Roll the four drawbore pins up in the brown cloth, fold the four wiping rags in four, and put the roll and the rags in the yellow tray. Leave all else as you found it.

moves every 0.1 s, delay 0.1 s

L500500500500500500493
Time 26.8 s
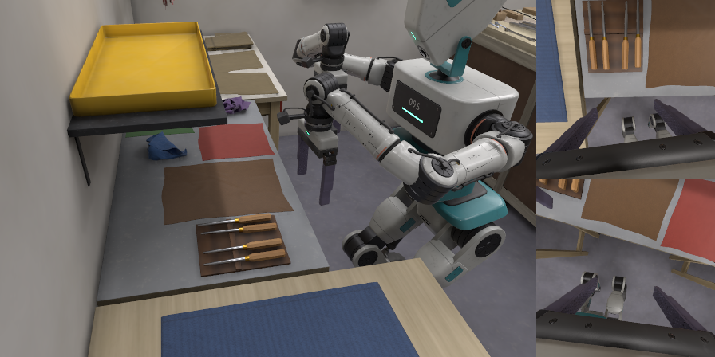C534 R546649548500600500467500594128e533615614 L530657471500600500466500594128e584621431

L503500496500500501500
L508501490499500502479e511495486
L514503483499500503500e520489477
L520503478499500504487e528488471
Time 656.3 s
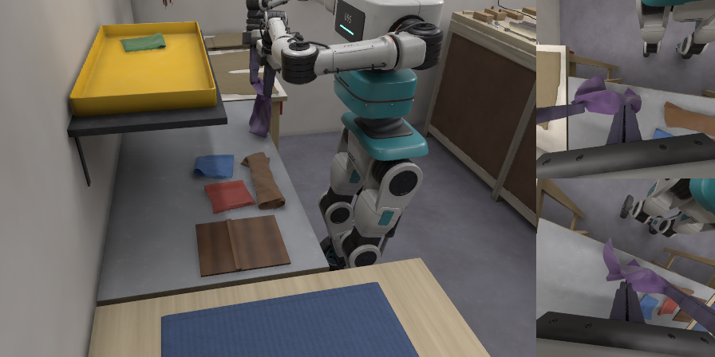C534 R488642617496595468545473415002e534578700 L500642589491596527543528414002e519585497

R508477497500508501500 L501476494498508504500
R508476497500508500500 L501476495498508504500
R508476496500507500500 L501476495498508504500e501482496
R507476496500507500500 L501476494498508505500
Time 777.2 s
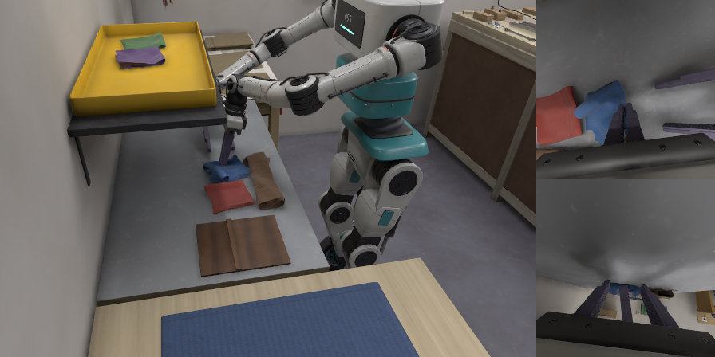C534 R461685566519548414598500522070e507620656 L464688548478596485479511597007e524606500

L501504497
hold
hold
R500500498 L501502498501499500500
R500501496 L501500497
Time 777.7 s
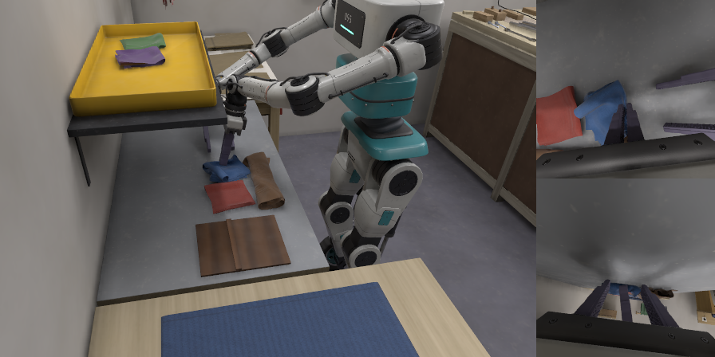C534 R461685566519548414598500522070e507620656 L464688547478596485479510597007e524606500

R501501494 L501497497502500500500
R501501493 L502495499503500500490
R502501490 L501493499503500500500
R503501488 L500492498503500500500e500494490
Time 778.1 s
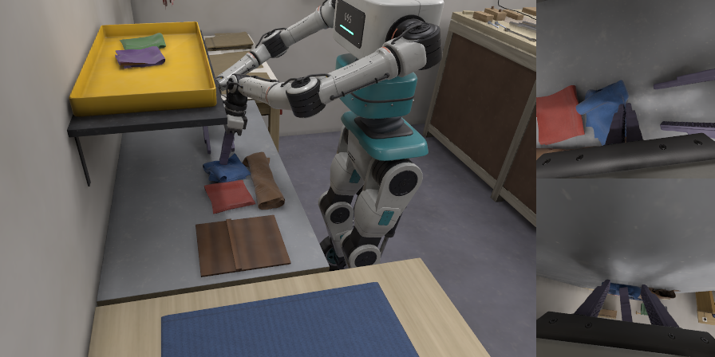C534 R461685563519547414598500522070e507620655 L464686546477597488479507597004e524606496

R503501486e497499494 L500492498504500501500
R503501485 L500493497504500501500
R503501487 L501494498503500501500
R502501491 L501496499502500500500
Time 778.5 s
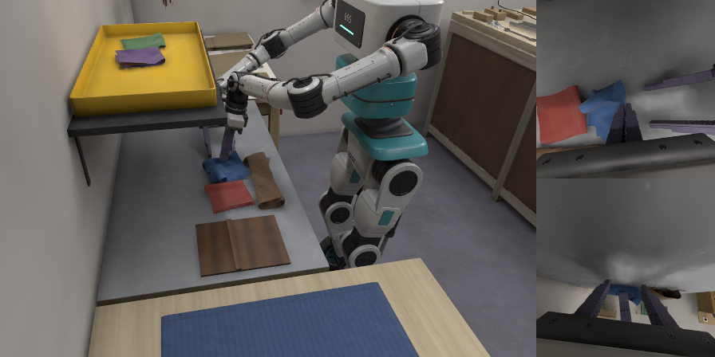C534 R463686557519547414598500522070e506620652 L464683545476597493479502598004e525604491

R501501495
hold
hold
hold
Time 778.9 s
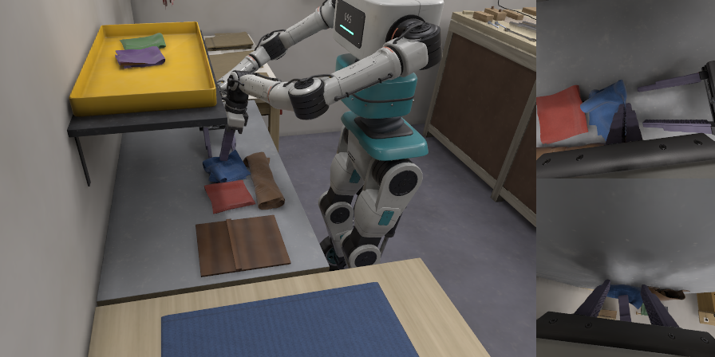C534 R463686555519548414598500522070e506621651 L464682545476597495478500598004e525604490

R501500498500499500500
R501500495500498500500
R502499491500497500500
R502499489500496500500
R502500489500495500500
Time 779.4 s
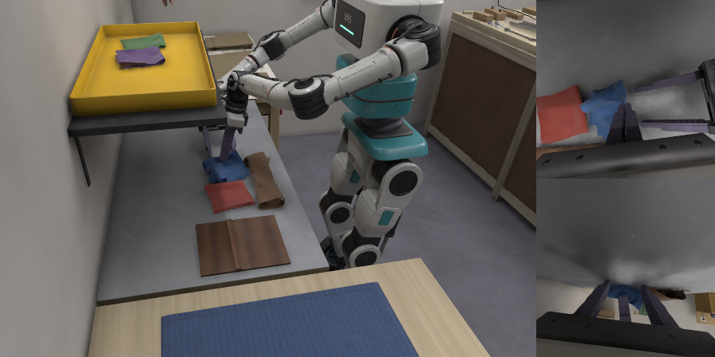C534 R464686553522547415597500524070e505621648 L464682545476597494478500598004e525604490

R503501489500495500500
R502500491500497500500
R501500494500498500500
hold
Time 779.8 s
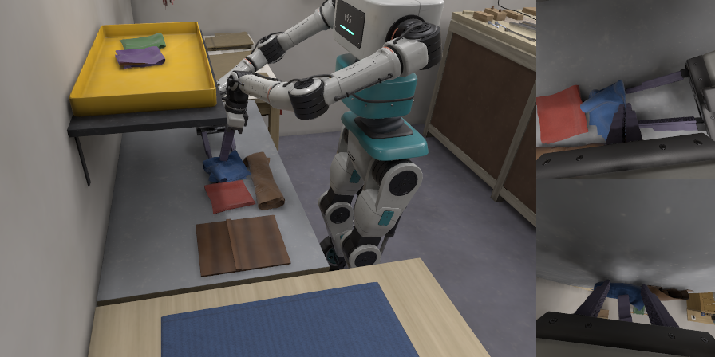C534 R465686549527547416595500530070e503621641 L464682545476597494478500598004e525604490

R500500499
hold
hold
L500500497500500500511
L501501494500500500523
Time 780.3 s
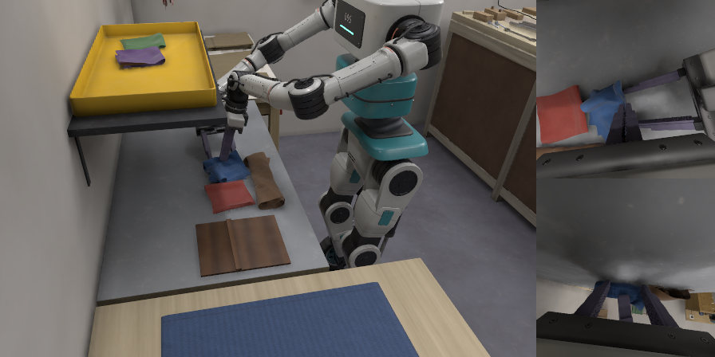C534 R465686548528547416595500532070e503621640 L464682545476597494478500598004e525604490

L501501495
L501501497500500500512
L501502498
L501504499500500500504
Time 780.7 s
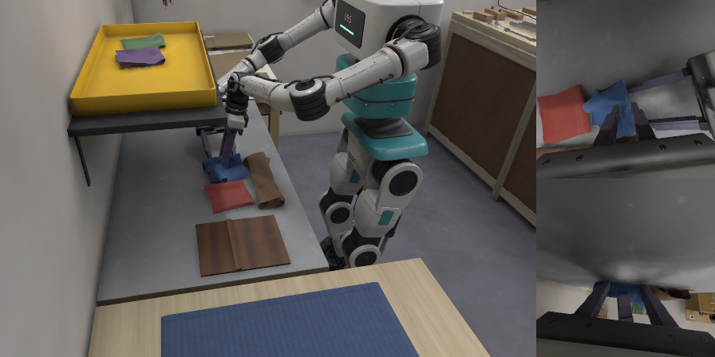C534 R465686547528547416595500532070e503621640 L465682543476597494478500598030e526604488

L500506499
L500507499499500500500
L501507500
L501507501499500500500
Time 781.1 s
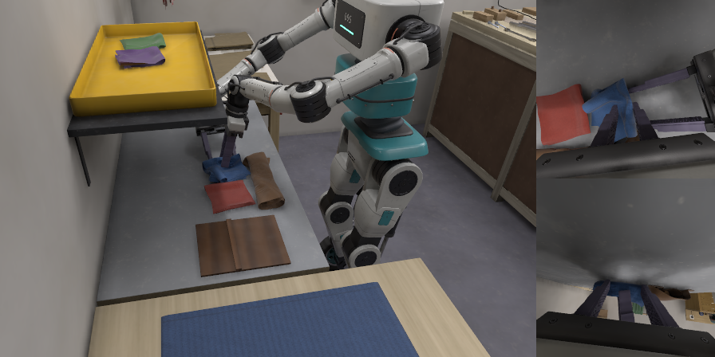C534 R465686548528547416595500532070e503621640 L465684543476597494478501598034e526605488

L500507501498500500500
L500507500
L501504500
hold
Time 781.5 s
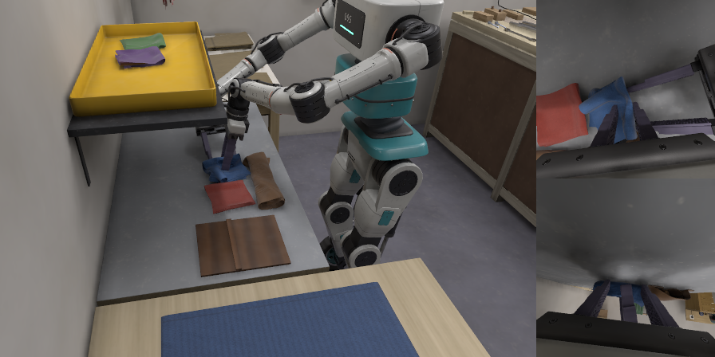C534 R465686548528547416595500532070e503621640 L465688543476597492479503598034e526606490

L500500500
hold
L500500500500500500490
L500500501500500500490
L499500503500500500490
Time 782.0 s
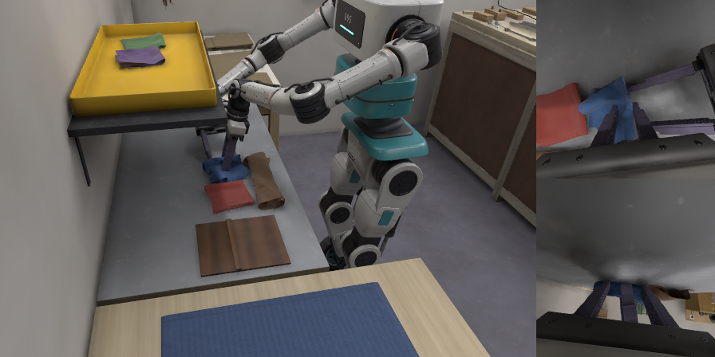C534 R465686548528547416595500532070e503621640 L465688543476597492478503598034e526607490

L499500503
L500500503500500500490
L500500503500500500490
L500500502501500500490
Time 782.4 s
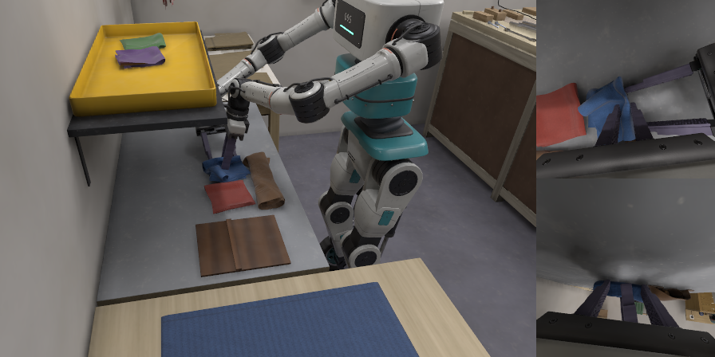C534 R465686548528547416595500532070e503621640 L465688544476597492478503598024e526607491

L499500502
L499500502501500500491
L500501502501500500493
L500502501501500500494
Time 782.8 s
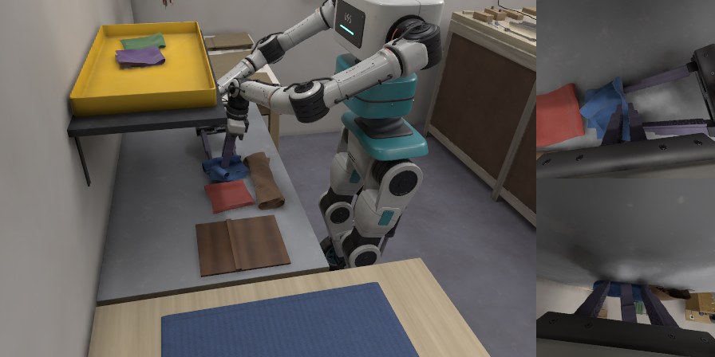C534 R465686548528547416595500532070e503621640 L465688545476597493478502598008e526607492

hold
hold
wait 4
R499500503501501500500 L501500499
R498499507502502500500 L501497499
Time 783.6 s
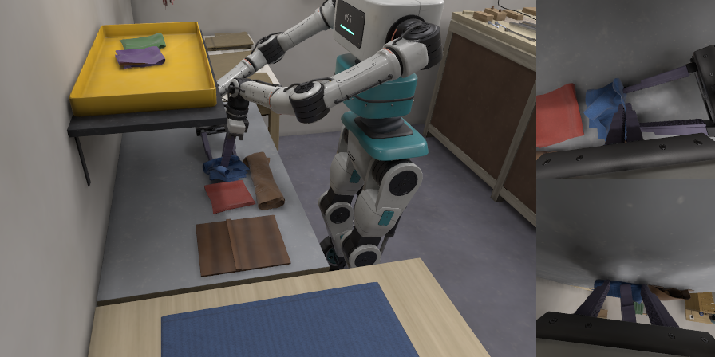C534 R465686548528547416595500532070e503621640 L465688545476597493478501598005e526607491

R498497512502503501500 L501494498
R499496515502504501500 L502491497
R499495517503505500500 L503489497
R500493518503505500500 L503487497
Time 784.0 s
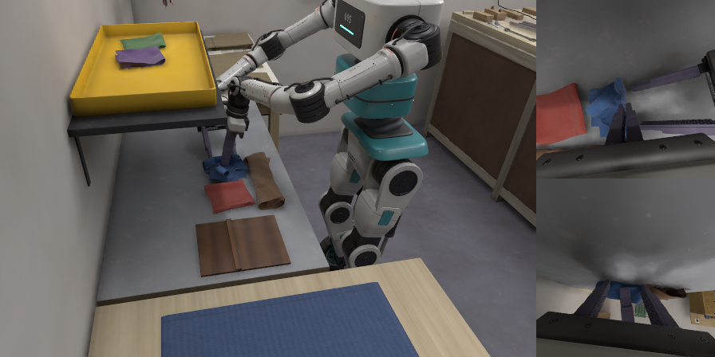C534 R464685552523550417596500527070e504619648 L465685544476597494478501598005e526606490

R500492520504503502500 L503486497
R501492522506502502500 L504485498e499490493
R504490525508501502500 L506484497
R506489528509500503503 L507482497
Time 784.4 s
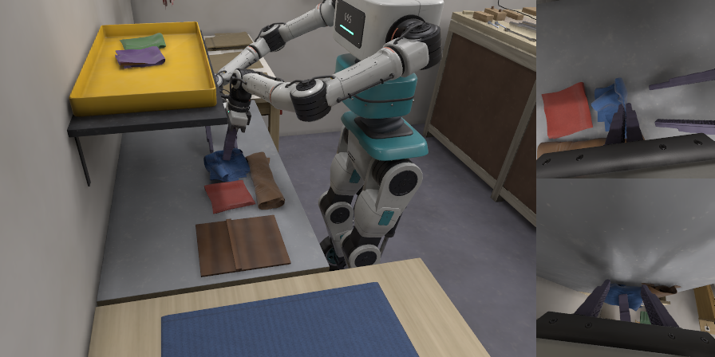C534 R464682561518556419598500521070e505614660 L467679543476597494478501598005e526603487

R508486530509500504500 L508480498
R509484530509500503504 L509480498
R510484530510500503500e506472525 L509480499
R510484529511500504500e506471522 L508480499
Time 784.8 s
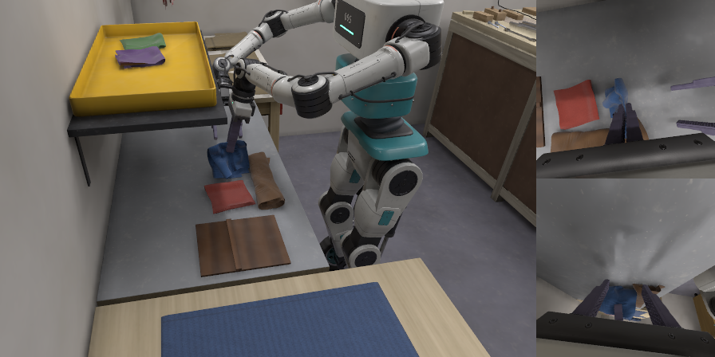C534 R467676574513568428598503521074e508604673 L471671542476597494478501598005e526599483

R510482529512500504500 L509480499
R510481529513500504503 L509480500
R511480530513500503500 L508480500
R511479528513500503500 L508480499
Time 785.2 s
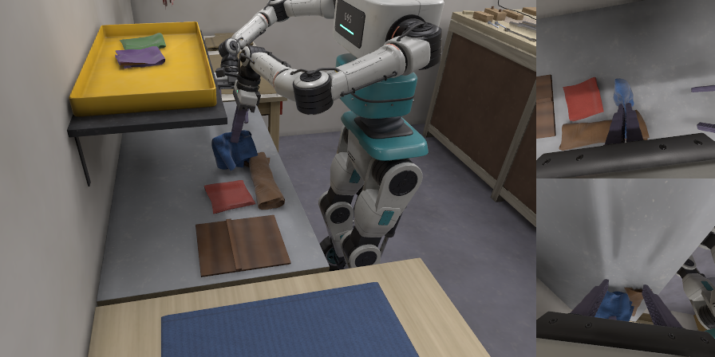C534 R472668587508580441598506520077e512592682 L474662542476597494478501598005e527595480

R510482522510500503500 L507484500
R507488515507500502500 L505489501
R503494508 L502495500
hold
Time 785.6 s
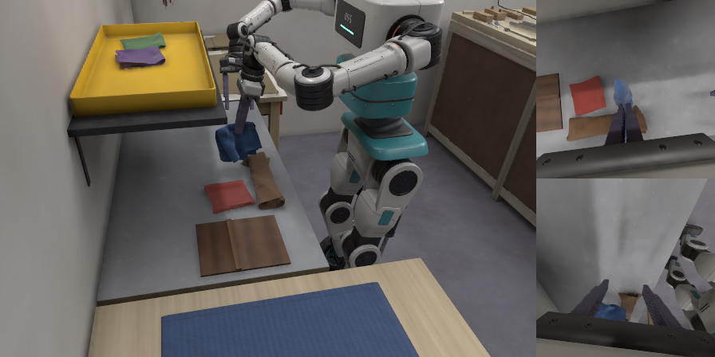C534 R476661597503589454598507521077e516585688 L477655542476597494478501598005e527593479

R500500500 L500500500
hold
hold
hold
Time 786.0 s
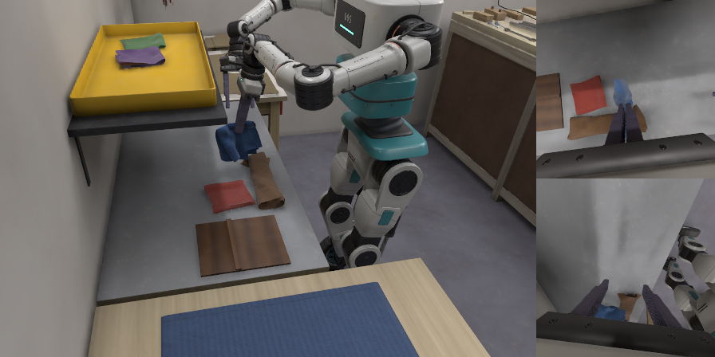C534 R476660597504589455598507521077e516585688 L478654542476597494478501598005e527592479

hold
hold
hold
hold
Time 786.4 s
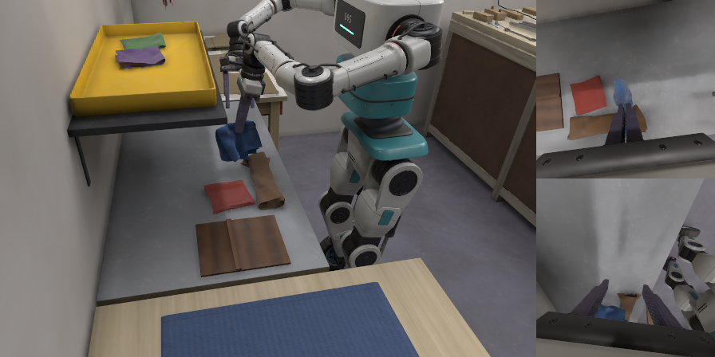C534 R476660597504589454598507521077e516585688 L477654542476597494478501598005e527592479

hold
hold
hold
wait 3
R501499505501502499500 L499497504
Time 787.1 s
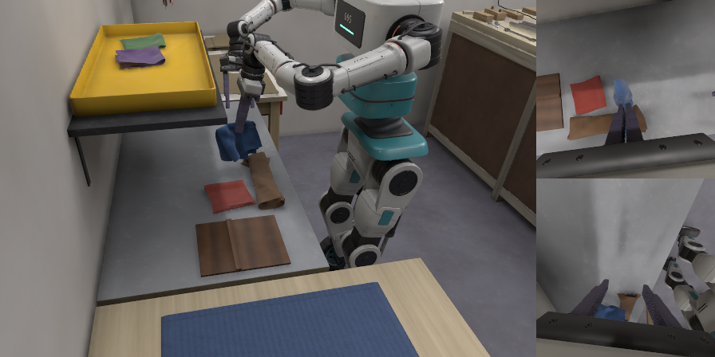C534 R476660597504589454598507521077e516585688 L477654542476597494478501598005e527592479

R502498511502505498497 L498494508e495492507
R502498518502508497500 L498492513e494493510
R502498522502510496500 L497493516e493495514
R502498523503510496500 L497495517e493498516
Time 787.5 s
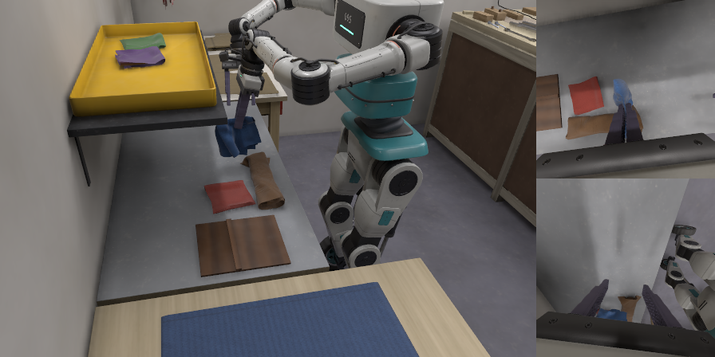C534 R477659603503590456599503512077e519584690 L477652546476597494478501598005e525590482

R503498523503510496500 L497497517
R503498522503511496500 L496499517
R502498523503511495500 L496502517
R502499524503511495500 L496507518
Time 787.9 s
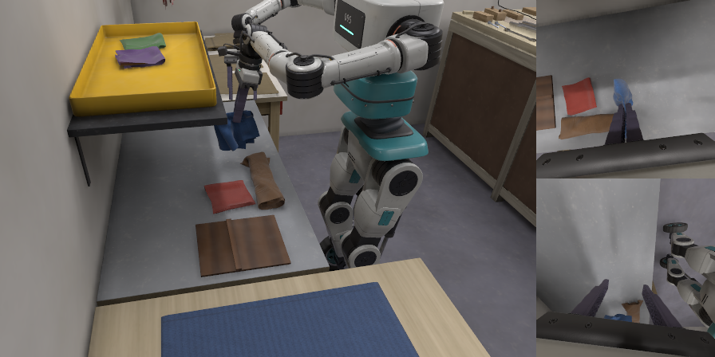C534 R478659613501592460600497496077e525582695 L475651554476597494478501598005e522590489

R502499524503512495500 L496511518
R502499523504513495486 L496514517
R501499521504513495482 L497516516
R501501520503512495500 L497517514
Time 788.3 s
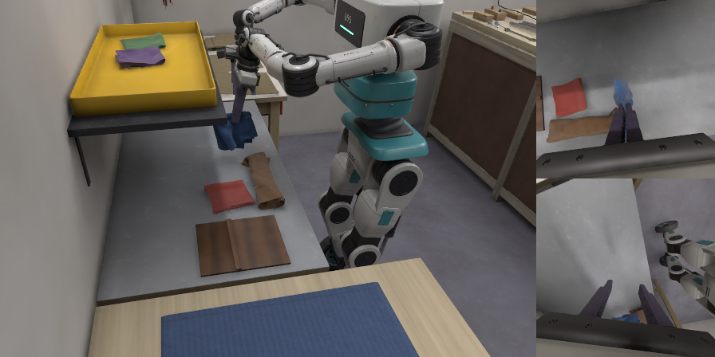C534 R479658622501593464597490479060e530581698 L474655560477597493478501598005e520592496

R500503519503512495495 L497517513
R500505518504512495500 L498517511
R499506516504512495496 L498517510
R499506513503511496500 L497517511501500501500
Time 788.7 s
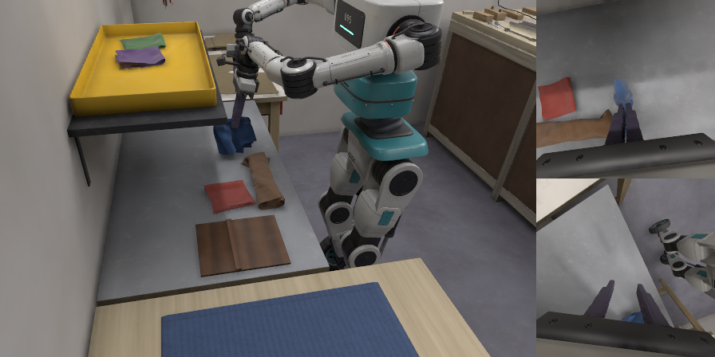C534 R479659630502595468591485461051e534581700 L472663566477597493478501598005e520596502

R498506511503510496497 L498518513503500501500e501506508
R498506509503509496500 L498517514504500501500
R499506507502508497497 L497517514503501501500
R499507507502508497500 L497517514503501501500
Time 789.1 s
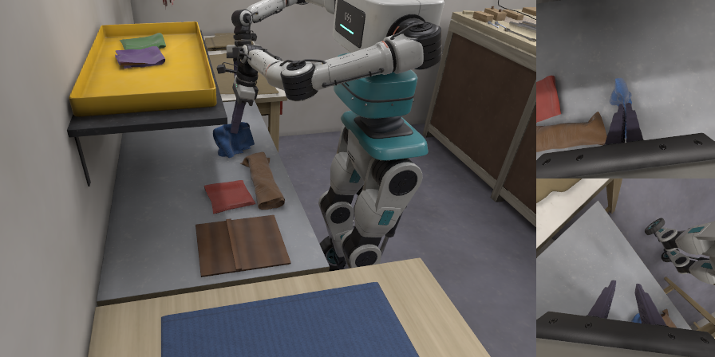C534 R478662636503596472582481446044e533581700 L471670572476597497478498598005e521599507

R498506507502508497500 L497516515504500501500
R498505505502507498500 L497516514
R499505504502506498495 L497514513502500501500
R499506504501505498500 L497514513
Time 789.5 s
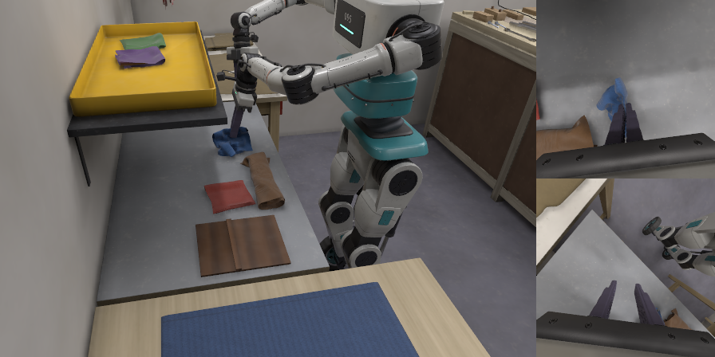C534 R477665638504597475574480436036e533581700 L470678579475597501479494597005e522603511

R499506504501504498500 L497514512
R499506504501504498500 L498513512
R500506504501504499500 L498512512500500500500
R500505502501503499500 L498509509
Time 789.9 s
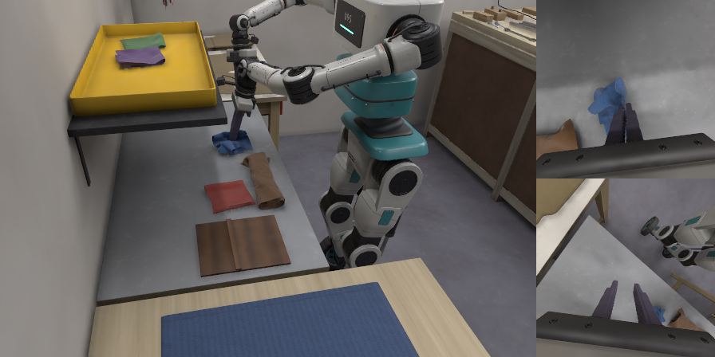C534 R477667640506597476568479430036e532582699 L469684584474597502479493597005e523606518

R500503501501502499497 L499507505
L499503503
hold
hold
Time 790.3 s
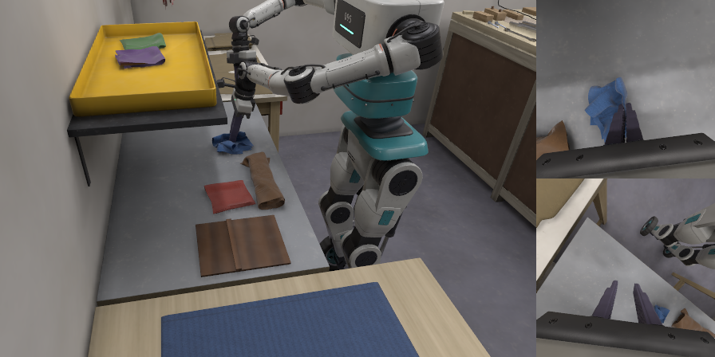C534 R477668641506597477566479428036e532582699 L468687586475597501479493597005e524608522

hold
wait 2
L500500501500500500505
L499500502500500500513
hold
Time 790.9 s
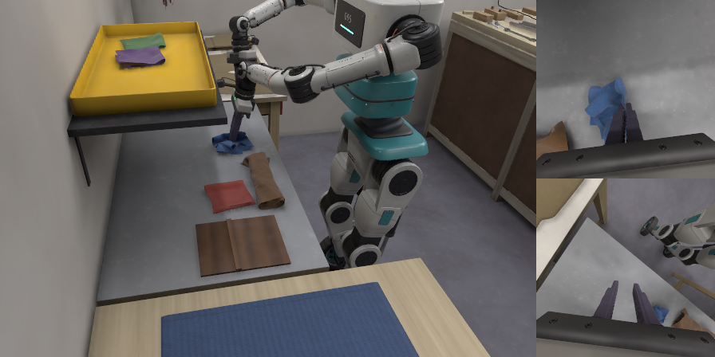C534 R477668641506597477567479429033e532582699 L468687586474597501479493597005e524608522

L500500501500500500522
hold
L500500500500500500504
R500500500500501500500 L501497500
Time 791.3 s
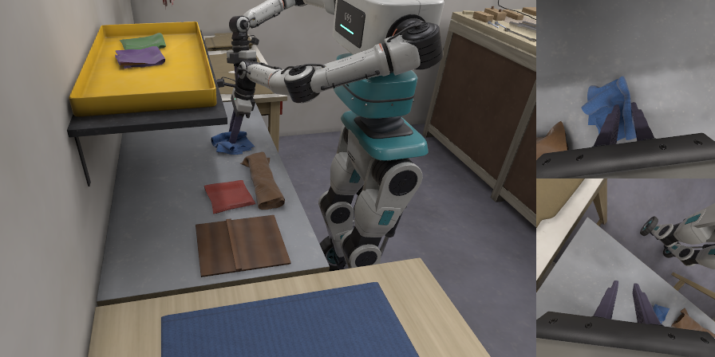C534 R477668641506597477567479429033e532582699 L468687587474597501479493597031e524607523

R500500500501503500500 L501493500
R501501499502504500500 L501484499
R501501497503505500500 L503476497
R501501494503506500500 L505475494500500499500e493486488
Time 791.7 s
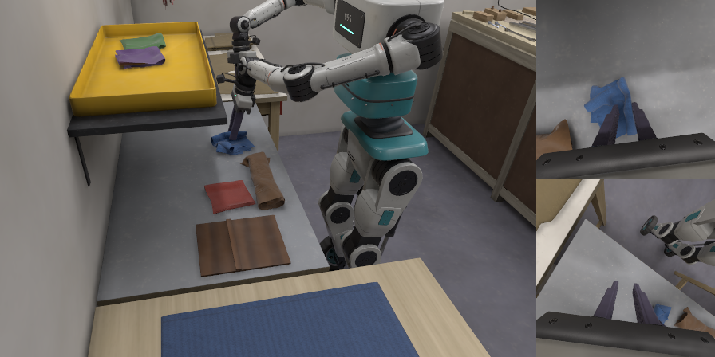C534 R477668641505597478564480426033e532582699 L468683587474597502479493597031e523606522

R501501489503507500500 L506476490500500497500
R502502481504508500500e487500493 L510477481500500496500
R503502472504509500500e480499488 L514477471500500495500
R503502464504509500500 L516480462500500495500
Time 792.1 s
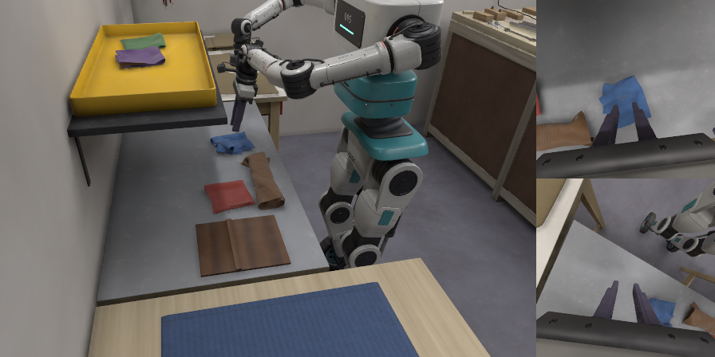C534 R478669636503598482556484419033e528582697 L471672582477597502479493597031e521601514

R504503461504509499500 L518483459500500495500
R504505461504509499500 L518490460500501495500
R503505462504508500500 L517496461500501495500
R503505462504508500500 L517500462500500494500e511499464
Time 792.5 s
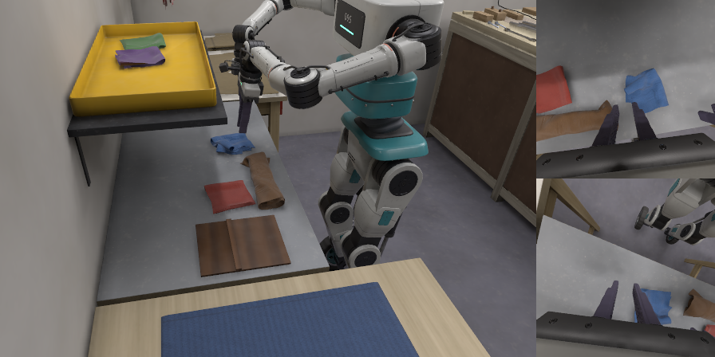C534 R479671619502599489544489411033e516584688 L479665565483599502479494598031e522599495

R503505461503508500500 L517501462501500494500e512498465
R503507462503508500500 L516501463501500495500
R503508464504508500500 L515501464500500495500
R502507468503507500500 L513501468500500495500
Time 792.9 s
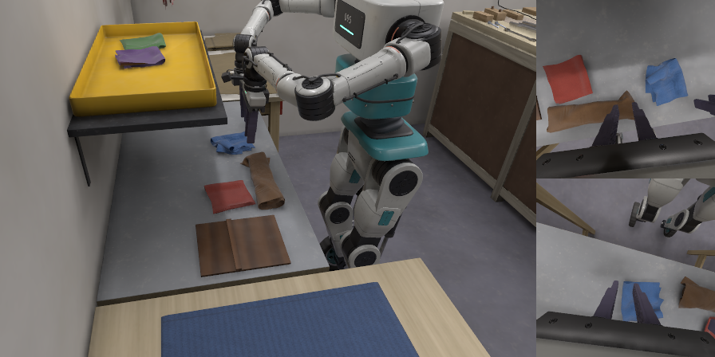C534 R481674600501600495531495405033e504587675 L487665546491600504479494598031e528599479

R502508472502505500500e485504472 L510502472501500497500
R502509475501504500500 L509502476501500498500
R502510477501503500497 L508503478501500498500
R502511480501502500500 L506504480501500498500
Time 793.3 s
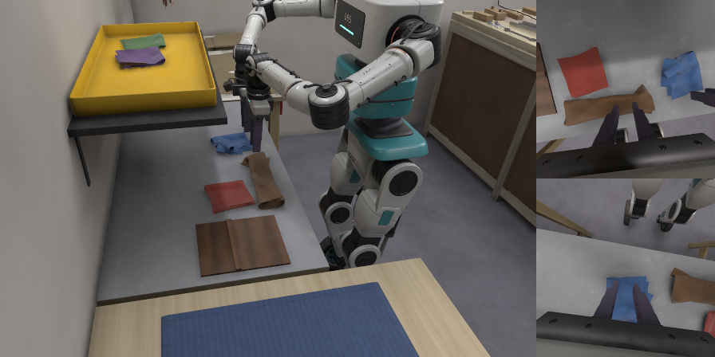C534 R482677588501600498524498403033e497589661 L491665534495600506479493597031e535599469

R502511483501502500500 L505505482
R502509488 L504504487500500499500
R501506493 L503503492500500499500
R500503497 L501501497500500499500
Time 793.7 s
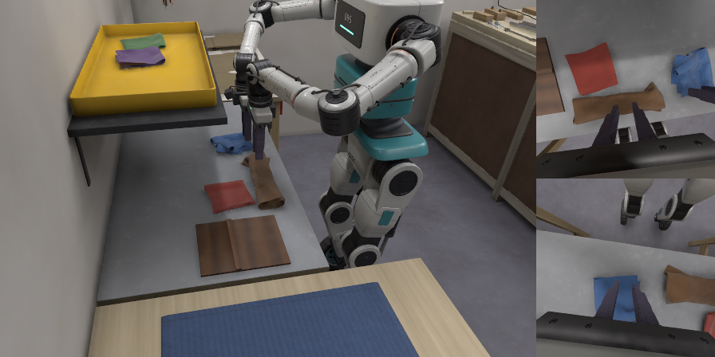C534 R483682582501600500522500402030e495593653 L494667528497600507479493597031e540600463

hold
hold
R500500500500501500500
hold
hold
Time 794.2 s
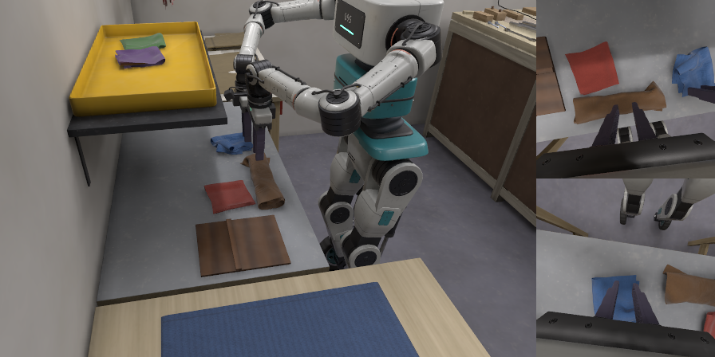C534 R483682581501600500521500402030e494593652 L494667527498600507478493597031e540600462

R501506500
R503511499
R503512499
R502510500
